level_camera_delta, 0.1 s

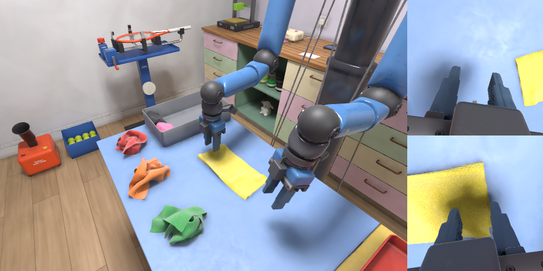R 16 558 655, 0 100 0, -61 0 80, 39. L 163 477 350, -25 97 -6, -24 0 97, 39. Base. Camera 607, -2 62 79, 100 3 0

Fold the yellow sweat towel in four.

R503512498500500500497 L500500500 B500500500
